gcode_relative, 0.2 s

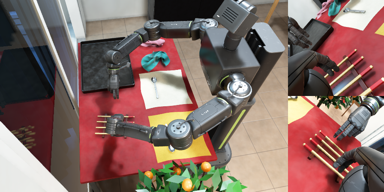R 582 -64 114, 0 0 -100, 15 99 0, 58, tips 13 5 105, 20 75 105, 5 75 105, -8 34 56, -18 33 50. L 578 138 85, 1 0 -100, 14 99 1, 58, tips 12 -4 105, 20 -75 106, 5 -75 105, -8 -34 56, -18 -33 50. Base. Camera 543 741 1161, -8 -59 -81, -99 13 1

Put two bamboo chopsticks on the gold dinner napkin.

T1 G91 G1 X1.7 Y1.0 Z-1.1 A0.0 B0.0 C0.0 S57.5
T2 G91 G1 X1.6 Y0.9 Z-1.3
